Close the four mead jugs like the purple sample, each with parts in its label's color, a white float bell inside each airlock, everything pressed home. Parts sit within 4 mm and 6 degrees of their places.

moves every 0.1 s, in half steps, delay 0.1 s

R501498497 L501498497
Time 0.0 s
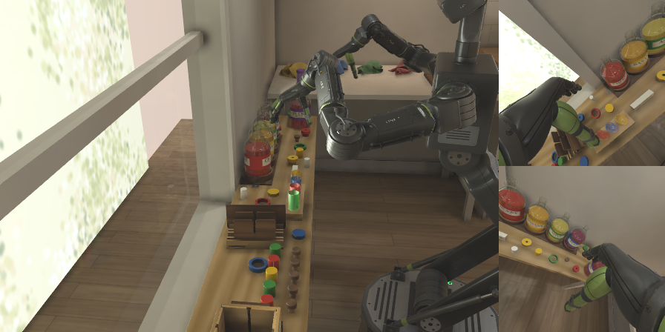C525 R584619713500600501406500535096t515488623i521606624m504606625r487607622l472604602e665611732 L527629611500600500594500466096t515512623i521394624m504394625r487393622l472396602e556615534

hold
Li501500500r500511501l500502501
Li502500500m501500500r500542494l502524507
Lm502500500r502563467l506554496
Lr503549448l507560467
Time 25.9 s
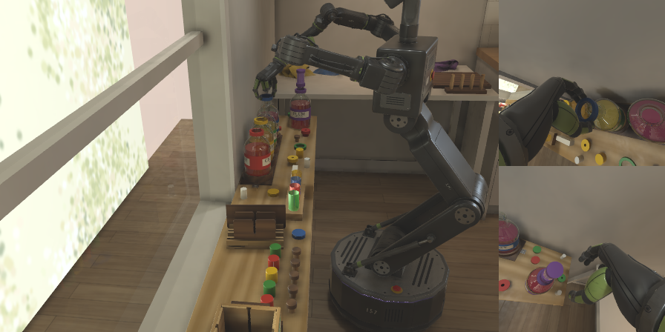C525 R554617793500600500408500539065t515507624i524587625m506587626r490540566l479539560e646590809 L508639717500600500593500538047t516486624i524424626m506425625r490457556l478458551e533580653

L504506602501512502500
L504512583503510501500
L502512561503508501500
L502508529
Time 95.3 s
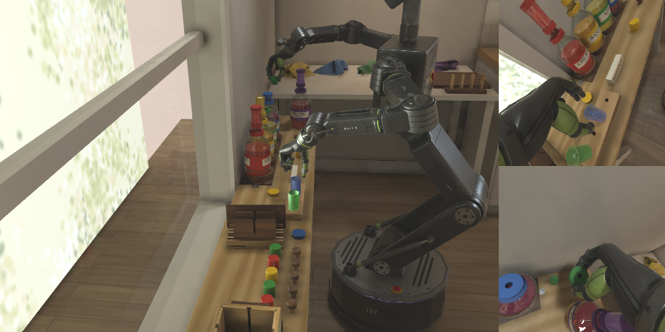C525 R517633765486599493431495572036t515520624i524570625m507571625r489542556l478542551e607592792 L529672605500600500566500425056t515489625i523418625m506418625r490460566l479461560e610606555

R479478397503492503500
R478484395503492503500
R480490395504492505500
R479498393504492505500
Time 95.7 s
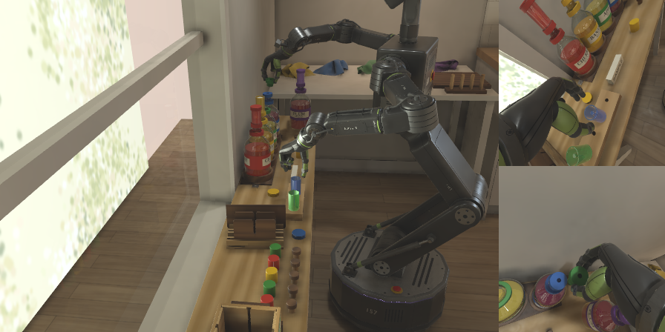C525 R512629745484599495428492568036t515520624i524570625m507571625r489542556l478542551e598590783 L529672605500600500566500425056t515489625i523418625m506418625r490460566l479461560e610606555

R479506393503492503500
R480516395503492503500
R482524400504492505500
R487526420501494504500
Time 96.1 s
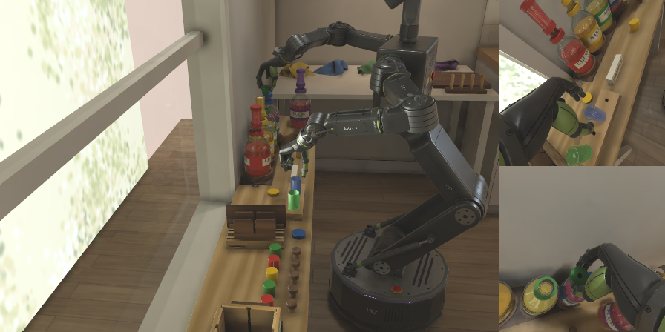C525 R507632722482598497424488564036t515520624i524570625m507571625r489542556l478542551e588589767 L529672605500600500566500425056t515489625i523418625m506418625r490460566l479461560e610606555

R490522442501494504500
R496512472
hold
R503498501
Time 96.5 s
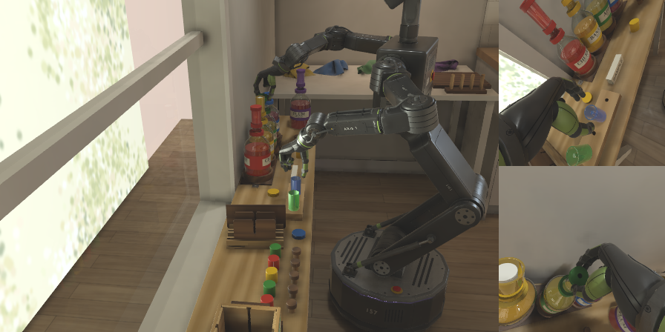C525 R504636711480598498422486561036t515520624i524570625m507571625r489542556l478542551e583592757 L529672605500600500566500425056t515489625i523418625m506418625r490460566l479461560e610606555

hold
hold
hold
R503498503 L500498500
Rt502518496m499491497r500501500
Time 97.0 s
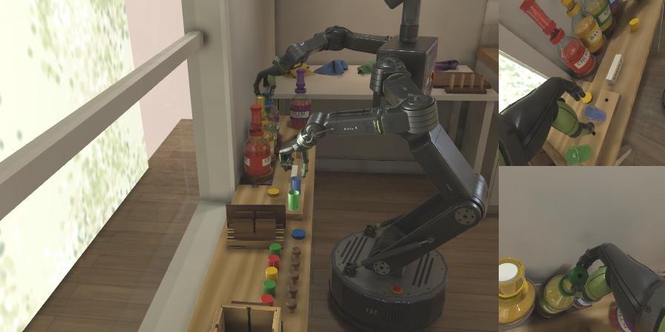C525 R504636711480598498422486561036t515520624i524570625m507571625r489542556l478542551e583592757 L529672605500600500566500425056t515489625i523418625m506418625r490460566l479461560e610606555

hold
hold
R504504501502500499500
R508510497506502500500
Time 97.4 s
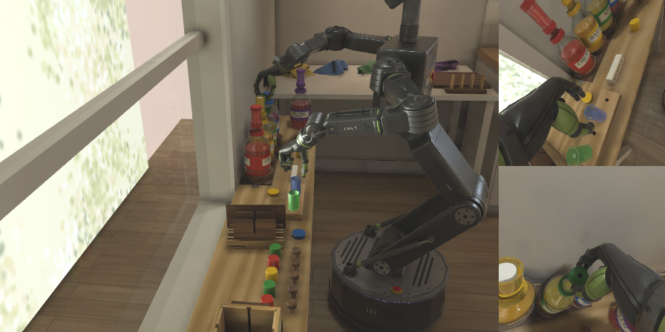C525 R505637711480598498422486561036t515520624i524570625m506571625r490543556l478542551e583592757 L529672605500600500566500425056t515489625i523418625m506418625r490460566l479461560e610606555

R507512495
R506512498
R508506499
R508500497497500497500
